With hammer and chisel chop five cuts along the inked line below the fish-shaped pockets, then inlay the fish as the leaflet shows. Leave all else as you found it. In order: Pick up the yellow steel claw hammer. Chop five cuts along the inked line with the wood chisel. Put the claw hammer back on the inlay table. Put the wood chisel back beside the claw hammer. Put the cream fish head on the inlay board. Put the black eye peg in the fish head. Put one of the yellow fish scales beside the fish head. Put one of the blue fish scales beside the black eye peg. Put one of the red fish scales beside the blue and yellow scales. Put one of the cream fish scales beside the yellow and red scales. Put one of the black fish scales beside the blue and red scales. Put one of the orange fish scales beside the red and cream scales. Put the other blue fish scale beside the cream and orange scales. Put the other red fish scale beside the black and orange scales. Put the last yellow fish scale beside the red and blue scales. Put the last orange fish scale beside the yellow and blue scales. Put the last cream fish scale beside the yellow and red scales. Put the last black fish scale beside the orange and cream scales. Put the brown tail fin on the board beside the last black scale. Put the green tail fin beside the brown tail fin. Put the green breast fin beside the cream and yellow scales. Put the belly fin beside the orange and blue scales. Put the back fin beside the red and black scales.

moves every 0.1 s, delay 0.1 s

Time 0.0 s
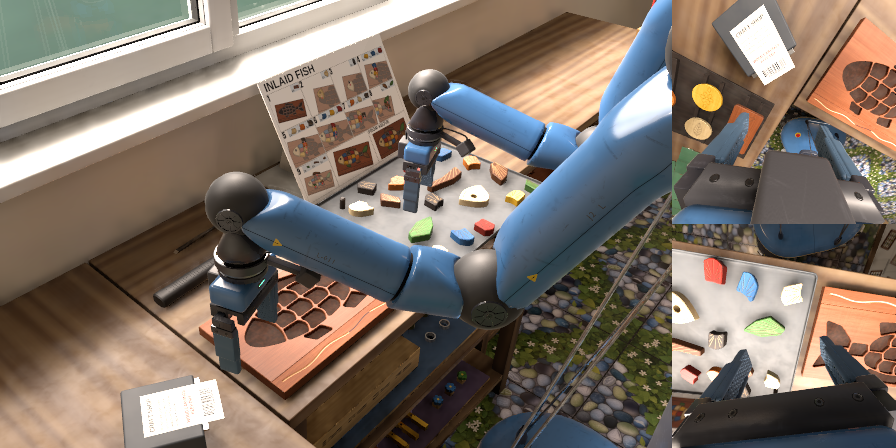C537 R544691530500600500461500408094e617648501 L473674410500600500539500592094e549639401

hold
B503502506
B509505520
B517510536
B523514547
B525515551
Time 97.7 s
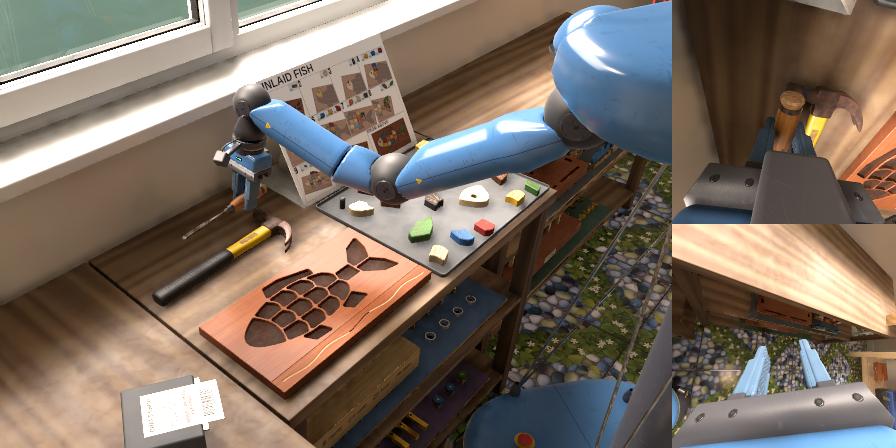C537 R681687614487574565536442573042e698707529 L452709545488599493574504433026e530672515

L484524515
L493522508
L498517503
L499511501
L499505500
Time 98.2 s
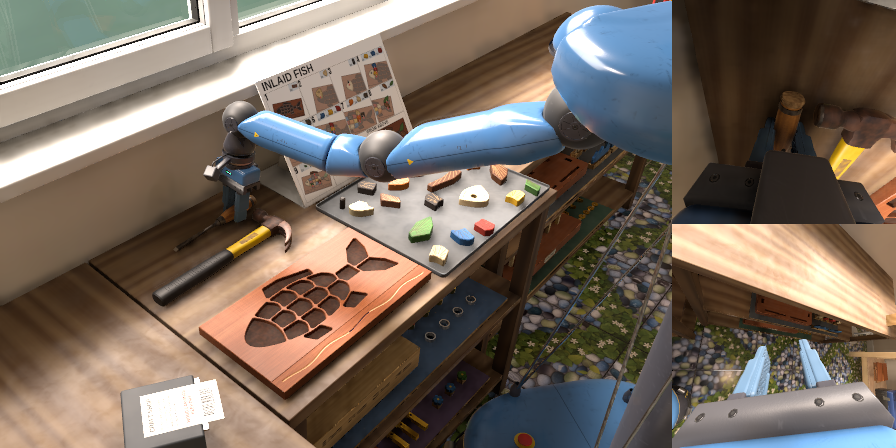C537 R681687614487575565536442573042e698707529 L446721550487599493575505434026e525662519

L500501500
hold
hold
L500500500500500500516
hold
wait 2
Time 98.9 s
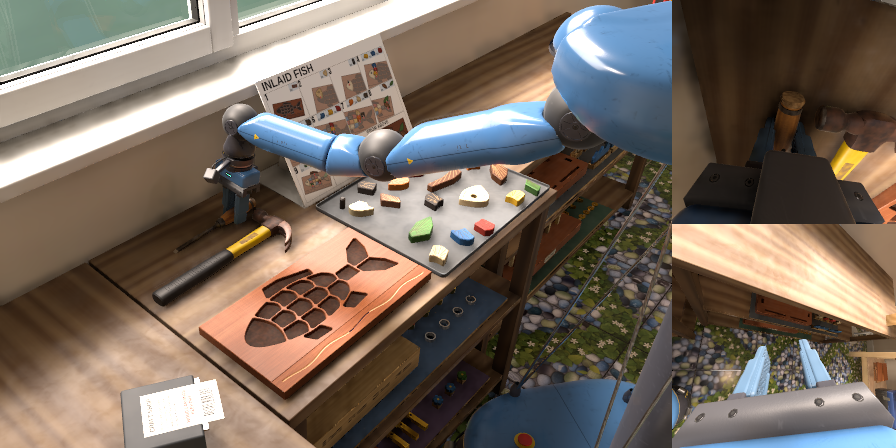C537 R681687614487574565536442573042e698707529 L446721550487599493575505434026e525661519

hold
hold
hold
hold
L502486500
L505473500
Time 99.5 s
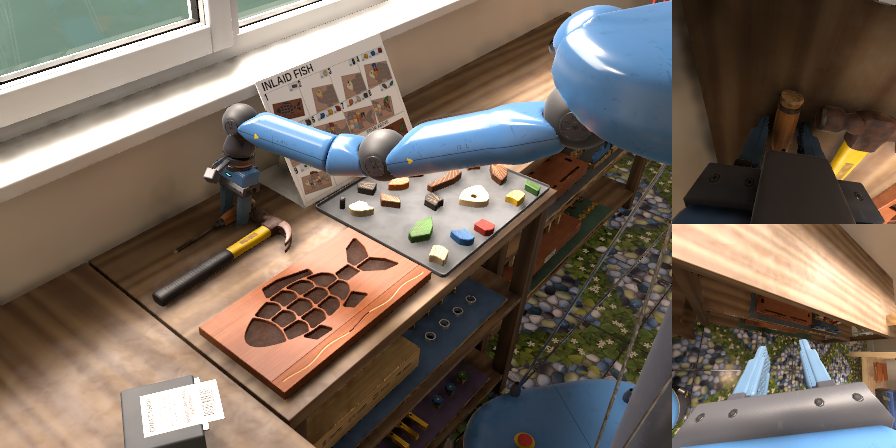C537 R681687614487575565536442573042e698707529 L446721550488599493575505434042e525661519

L511473496
L516481490
L511490491
hold
hold
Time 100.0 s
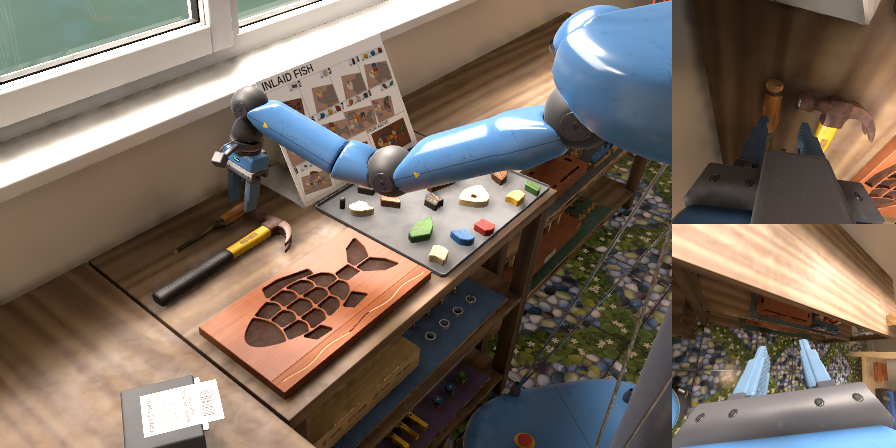C537 R681687614487574565536442573042e698707529 L451710548487599493575505434042e529669517

hold
L500499500
R500496500e500496500 L501495500e500497500
R500490500e500490500 L501490500e501491500
R500484500e500484499 L500484500e500484500
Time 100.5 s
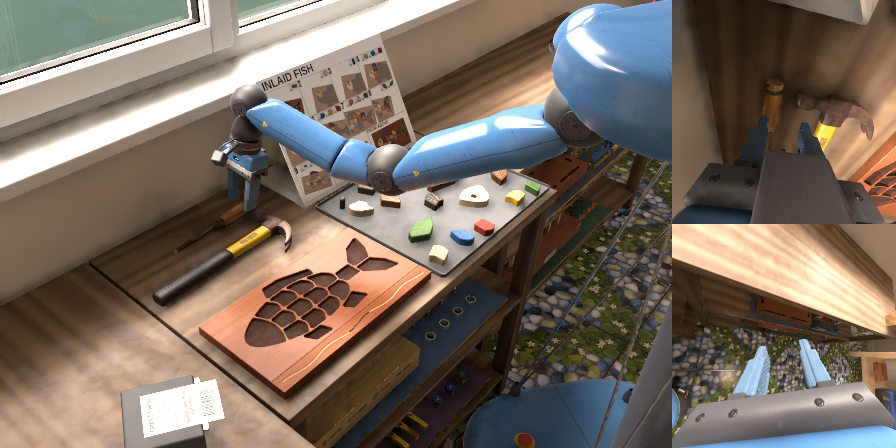C537 R681686615487574565536442573042e698707530 L451709548487599493575505434042e529668517

R500479499e500480501 L500479500e500480500
R501474499e499478505 L500473500e499479500
R501476500e499479504 L500475500e500480500
R500479500e500480501 L500480500e500481500
R500480500e500480500 L500481500e500481499
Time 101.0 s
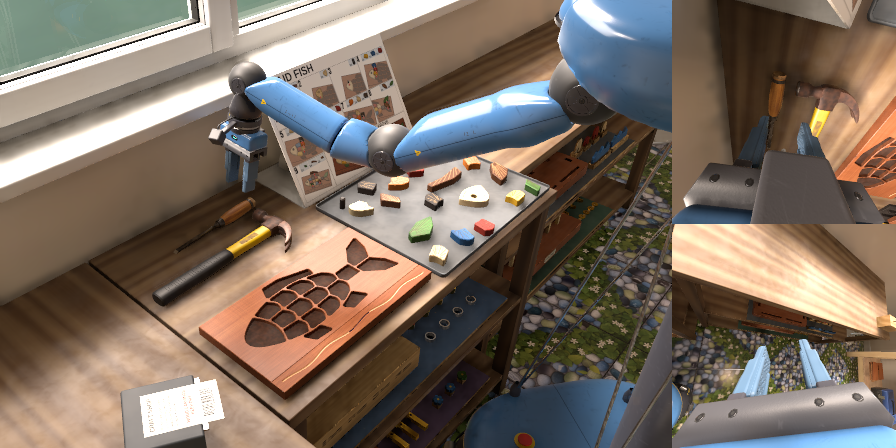C537 R681673614487575565536442573042e698696531 L451697548487599493575505434042e528658517

R500480500e500480500 L500480500e500481499
R500480500e500480500 L500480499e500481499
R500480500e500480499 L500480499e500481499
R500481500e500480498 L500481500e500481500
R500481500e500480499 L500481500e500481500
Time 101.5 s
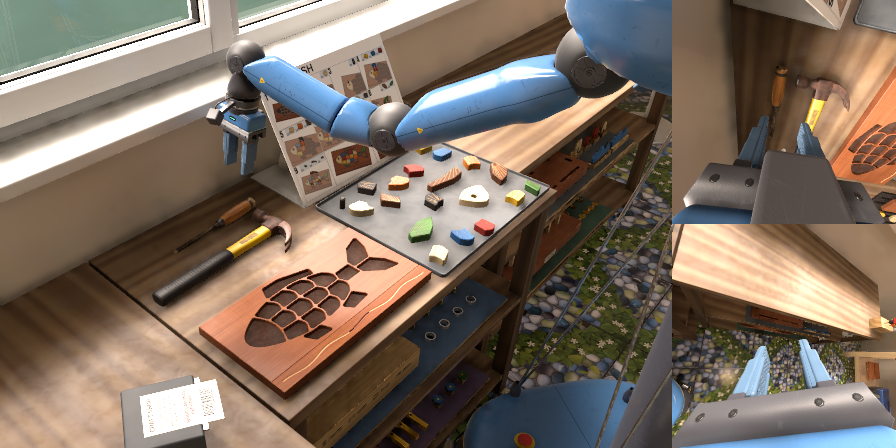C537 R681662615487574565536442573042e698685531 L451686548487599493575505434042e528647517

R500480500e500480500 L500480500e500481500
R500480499e500480500 L500480500e500481500
R500482499e500481498 L500482500e501481500
R500487500e501482493 L500487500e501483499
R500493500e501489494 L500493500e501490499
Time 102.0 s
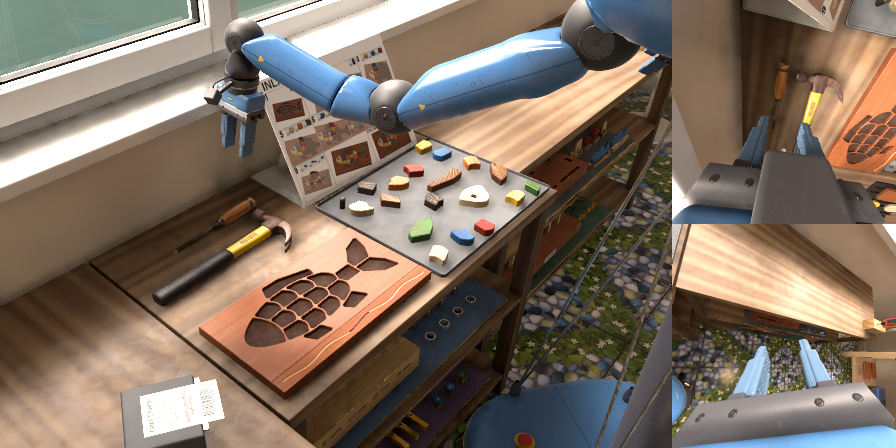C537 R681652614487574565536442573042e698674531 L451675548487599493575505434042e528636517

hold
hold
hold
hold
hold
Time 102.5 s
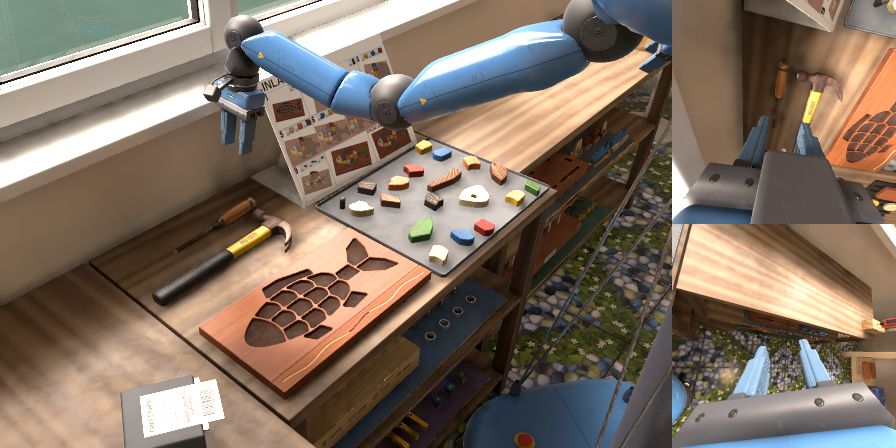C537 R681651614487575565536442573042e698672529 L451675548487599493575505434042e529633517

B502498505
B506492518
R501500501 B512485534
B518479548
B522474558
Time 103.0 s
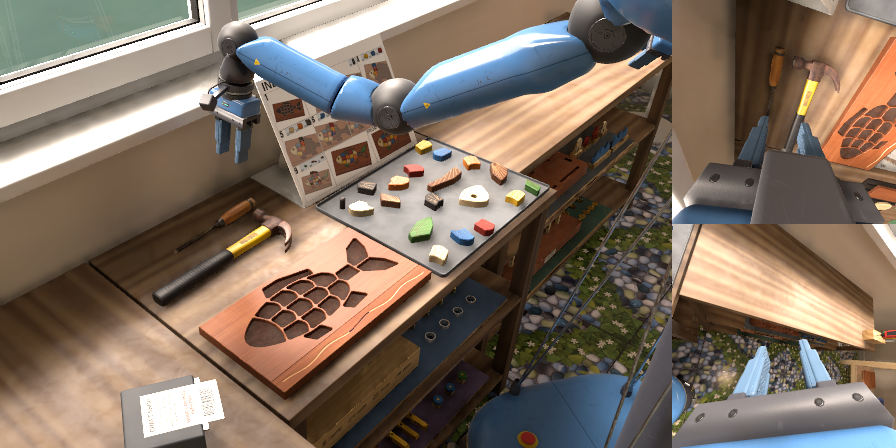C537 R674651620482574565530442575042e698672535 L449675536488599492580505440042e529633513

B525471565
B526471568
B525472567
B522474560
B518478550
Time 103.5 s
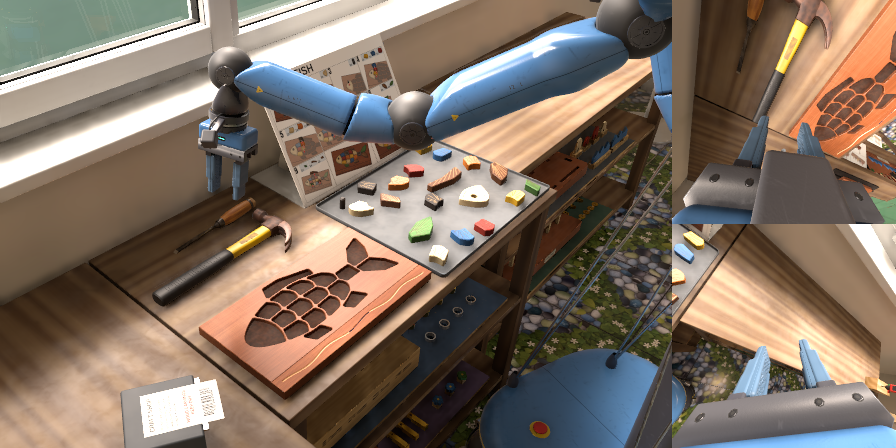C537 R649651638467575558511442581042e693672561 L452675502490599489592505461042e534633499

B513484538
B508491522
hold
hold
hold
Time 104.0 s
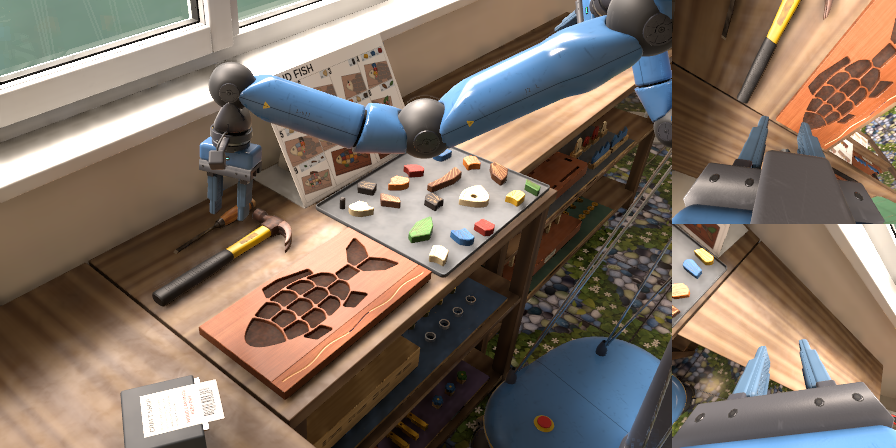C537 R638651643462575554503442581042e688672573 L455675489491599489595505470042e538633492

hold
hold
hold
R500500500
hold
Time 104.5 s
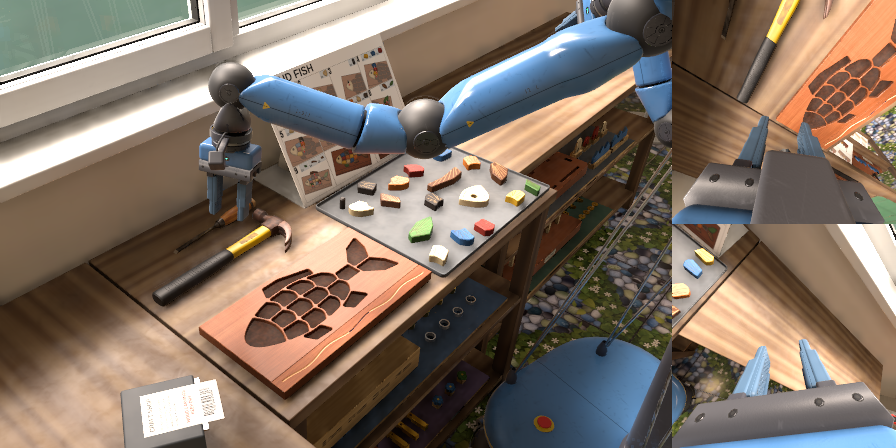C537 R638651643461575554503442581042e688672572 L455674489491599489595505470042e538633492

hold
hold
R503502500 L507505509502493501534
R505504500499501499500 L516511519504485502500
R508506499498502499500 L524516526505479503500
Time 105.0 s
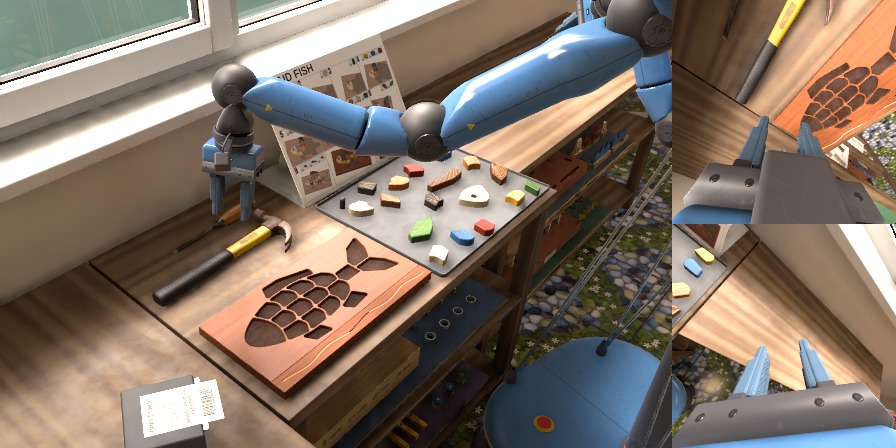C537 R639652643462575554503442581042e689672572 L457676491491599490597506477042e539634493

R509507498498502499500 L530519530506475504500
R510508498498502499500 L535520533507473504500
R510508498498502499500 L537519532507473503500
R510508498498502499500 L539518531507473502500
R510508498498502499500 L540516531507474502500
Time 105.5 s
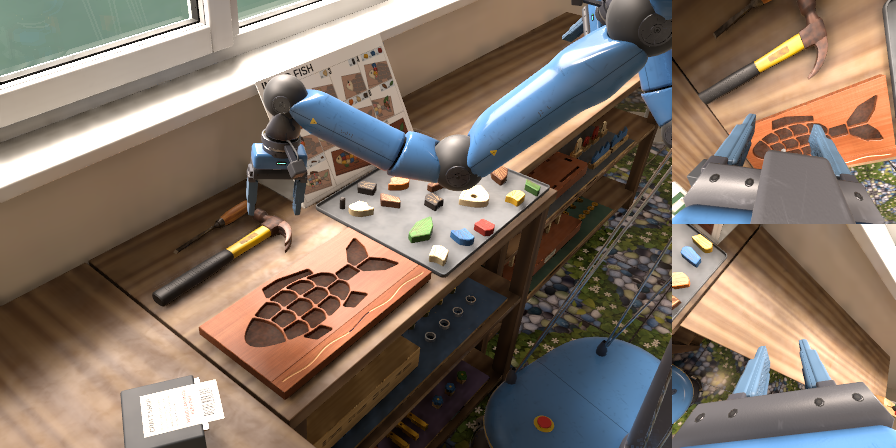C537 R644656642465578553505445584042e691673569 L475686508487599496595513527076e555652498

R510508498498502499500 L542515531507474502500
R509508499498502499500 L544515531507473502500
R509507499498502499500 L546514530507473502500
R510508498498502499500 L547513530507473502500
R510508497498502499500 L548511531508473501500
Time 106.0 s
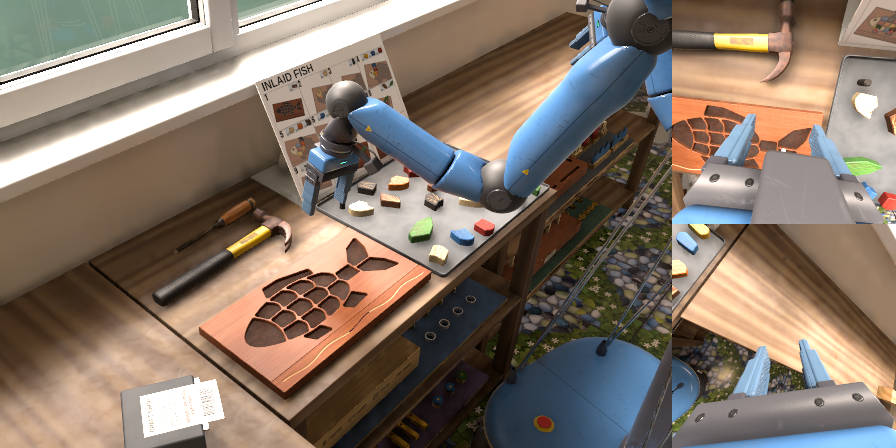C537 R649661641469580551507448585042e694674567 L499695526482598502569511572076e577666501

R510508498498503499500 L548510530508473500500
R510508498498503499500 L548509530508473499500
R510508498498502499500 L548508530508473499500
R510508498498502499500 L548508530508474498500
R510508498498502499500 L548507529508474496500
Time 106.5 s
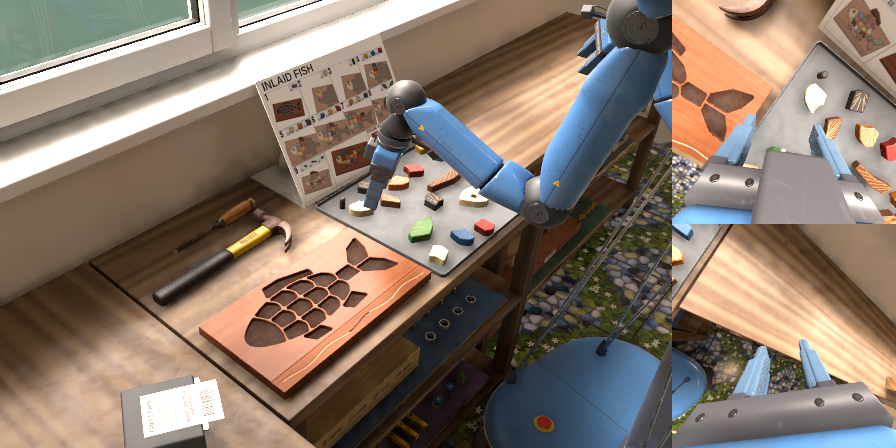C537 R654665640473583549510452587042e697674563 L526700543479598506524499597076e598673500

R510508498498502499500 L549507529508474495500
R510508498498502498500 L550507529507474494500
R510508498498502498500 L551507529505474492500
R510509498498503499500 L553507528504473491500
R510509498498503499500 L554507526503473491500
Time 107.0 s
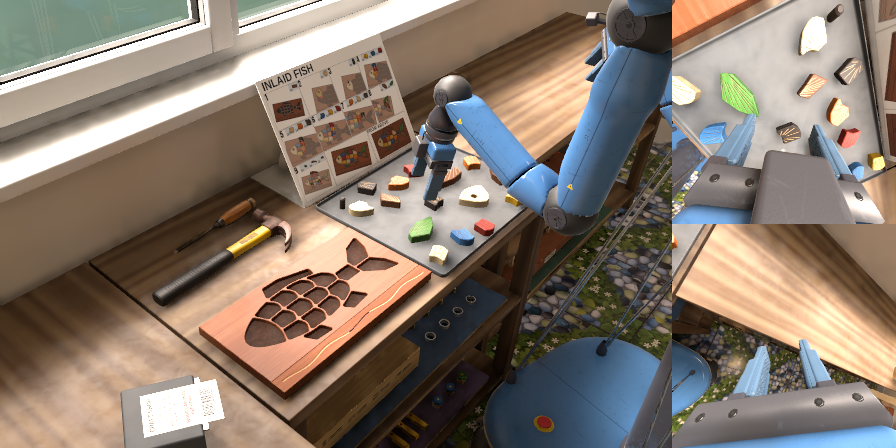C537 R660670639477585547512455588042e699675560 L553703559486599509473488596076e609675497

R510508498498502499500 L554506524501474491500
R510508497498502499500 L555506521499474491500
R509507497498502499500 L553507517497476491500
R506504499 L535515510496484493500
R502502500499501500500 L515523504496493496500
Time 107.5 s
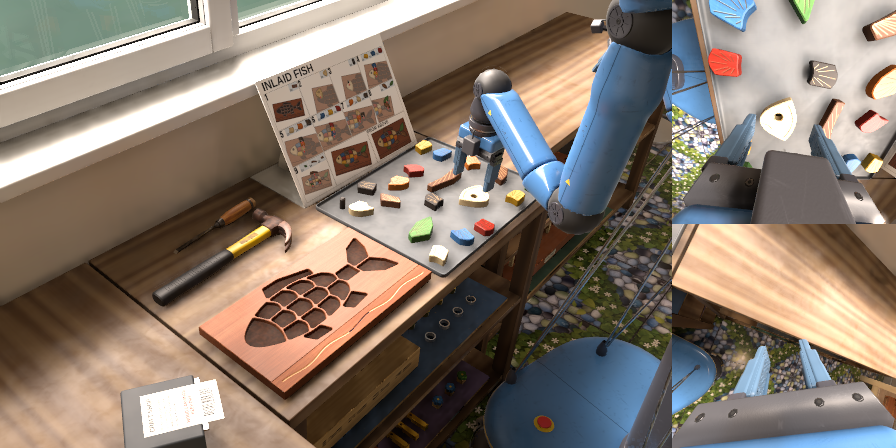C537 R665674638480587545515458589042e701675556 L582707570498600503431496572076e612675498

L504517502
hold
L499500500
hold
L500501500
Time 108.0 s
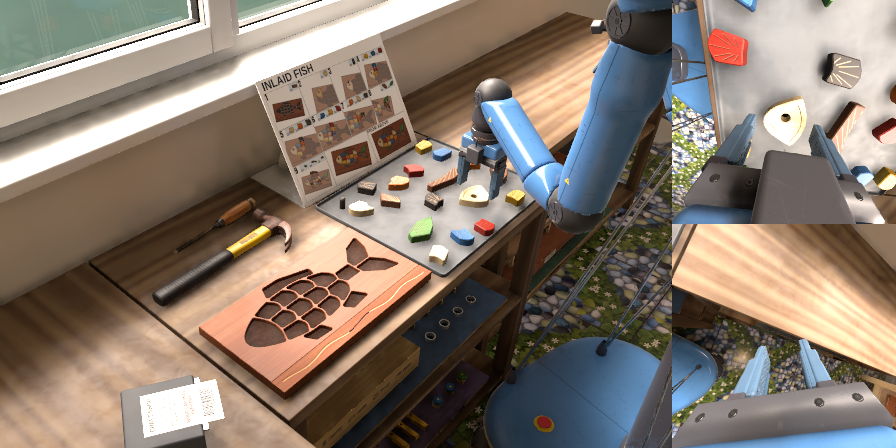C537 R665675638480587544516458589042e701675556 L584713570500600500429500570076e612675498

L500506501499501500500
L500511501499503499500
L500512501
L500510500
L501505500
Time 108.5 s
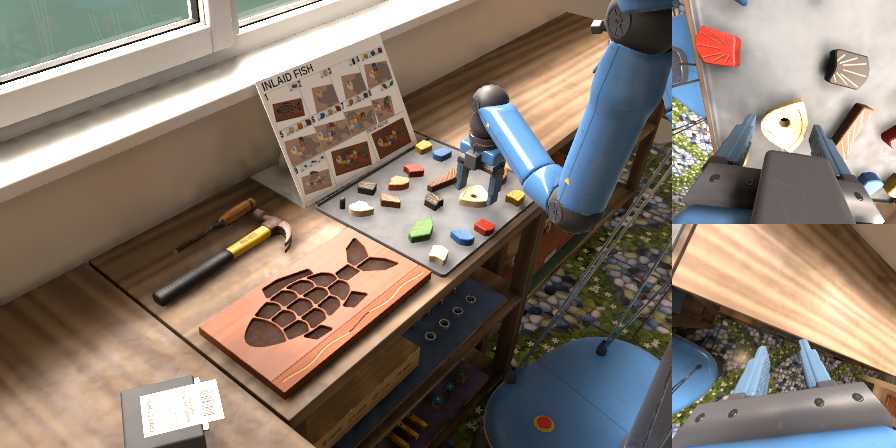C537 R665675638480587544516458589042e701675556 L584718571501600499430501572076e612675498

hold
L500500500
hold
L500500500500500500460
L500500500500500500460
L500500500500500500460
hold
L500499500
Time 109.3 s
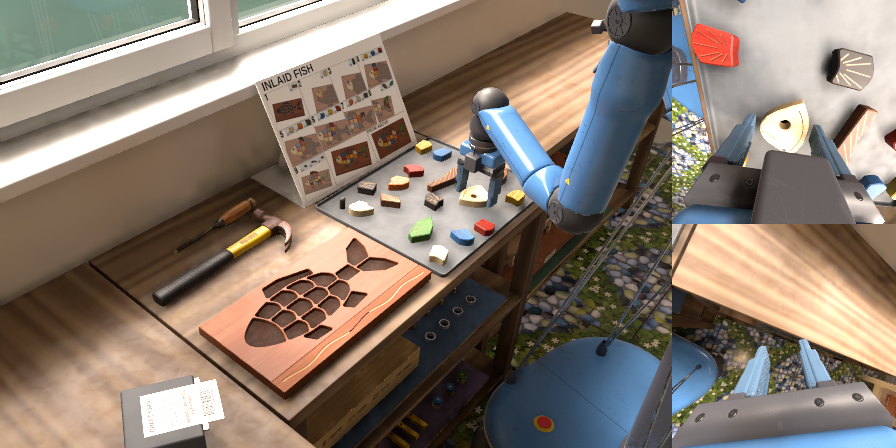C537 R665675638480587544516458589042e701675556 L584719571501600500430501572072e612675498

L500499500500500500460
L500499500500500500490
L500500500500500500490
L500500500500500500490
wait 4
L500487500
L498476498501500501500
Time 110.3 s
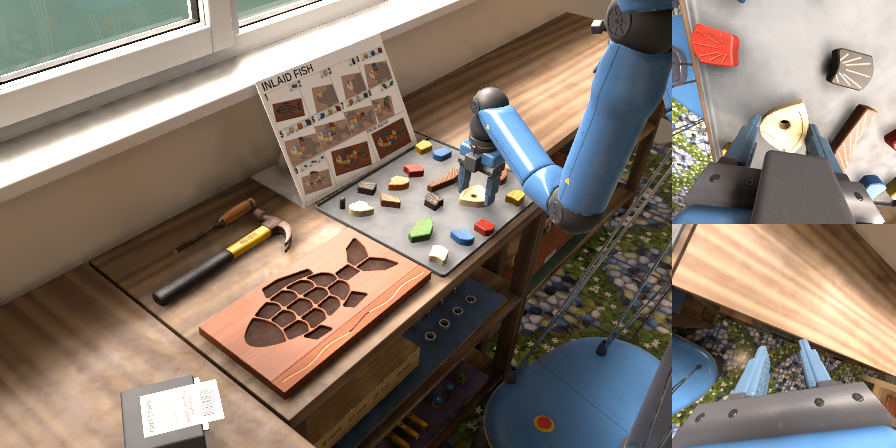C537 R665675638480587544516458589042e701675556 L584718571501600499430501572063e612675498

L489473490502504502500
L478476479503508502500
L466484467503512502500
L457493459501516502500
L453499455499517502500
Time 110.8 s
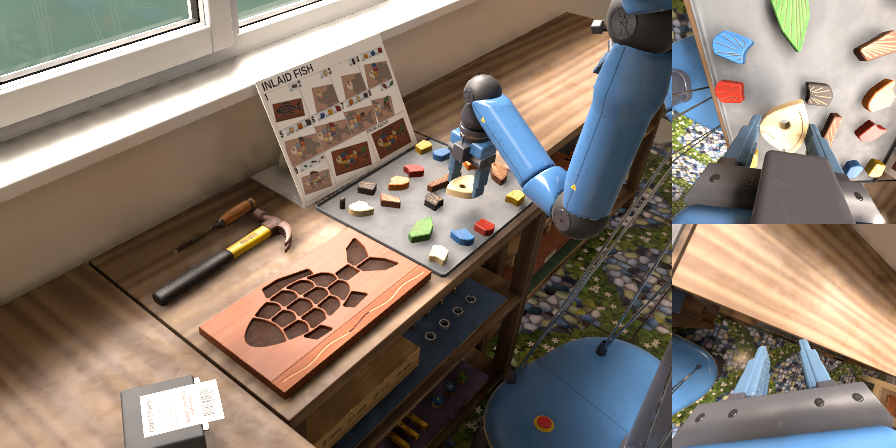C537 R665675638480587544516458589042e701675556 L572706560498600505442495581063e613675494

L453500454498517503500
L453500454497518503500
L453500454497518502500
L452500454497517502500
L452500454497517502500
